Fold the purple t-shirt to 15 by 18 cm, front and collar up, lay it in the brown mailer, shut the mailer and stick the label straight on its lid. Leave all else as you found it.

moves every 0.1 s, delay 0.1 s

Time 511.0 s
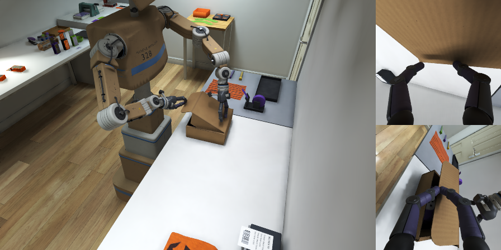C540 R493696532565542563558419494000t500496646i500508647e423648440 L546704509506592460543534584060t500539646i500462647e515622582

R505505499
R505505499t500504497i500491496
R505505499t500505497
R504503500t500507496i500488494 L497499502500500501500
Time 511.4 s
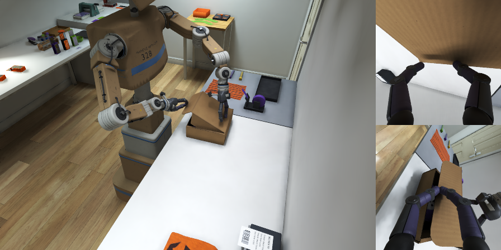C540 R494699532565542563558419494000t500495646i500508647e424649441 L546704509506592460543534584060t500539646i500462647e515622582

R504503500t500509495i500486493
R503502500t500509496 L497500503
R502501500 L498500503
hold
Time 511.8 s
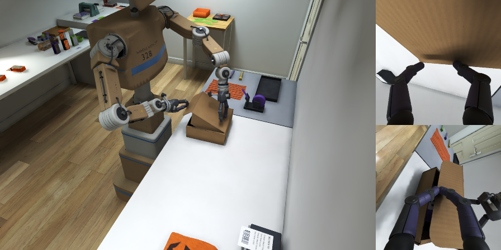C540 R495700531565542563558419494000t500495646i500507646e425650441 L546704509505592460543534584060t500539646i500462647e514622582

hold
hold
R502500501499500499500
R502502500
R503503500
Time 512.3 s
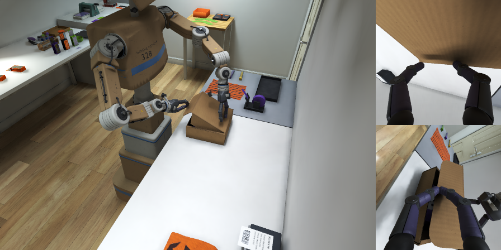C540 R496701531565542563558419494000t500495646i500507646e425650442 L546704509505592460543534584060t500539646i500462647e514622581

R503503500499501500500
R504502500
R504503500
R505503499
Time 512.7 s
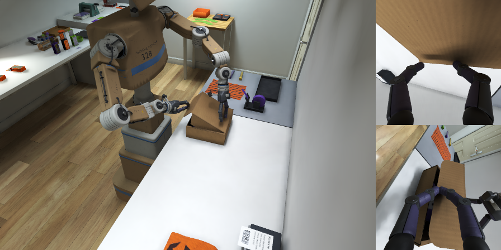C540 R497702531566543562558419495000t500495646i500507646e425650442 L546704509505592460543534584060t500539646i500462647e514622581

R505504499 L497500502
R505503499
R505503499
R506503499
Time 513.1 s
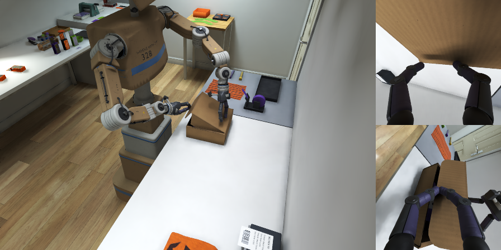C540 R498704530566542562558419495000t500495646i500507646e426651443 L546704509505592460543534584060t500539646i500462647e514622581

R506503499
R505503499
R505502499
R505502499t500507497i500490496
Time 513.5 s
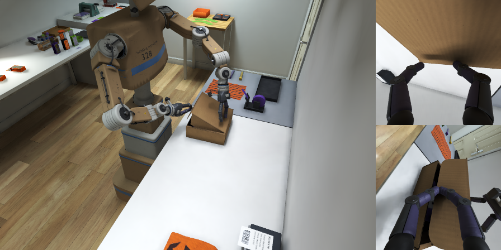C540 R501706529566542562558418494000t500495646i500507646e427651443 L546704509505592461543534584060t500539646i500462647e514622581

R505502499t500503498i500496498
R505501499t500502498
R505501499i500496498
R505500499
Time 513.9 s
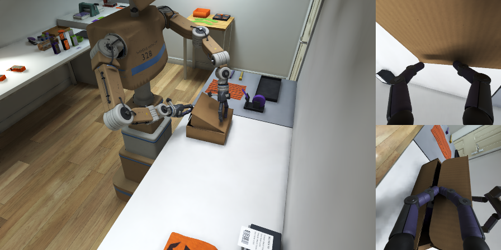C540 R503707529566542562558418495000t500494646i500507646e428652444 L546704509505592461543534584060t500539646i500462647e514622581

R504500500
Rt500503499i500497499
hold
L498500503
Rt500503499
hold
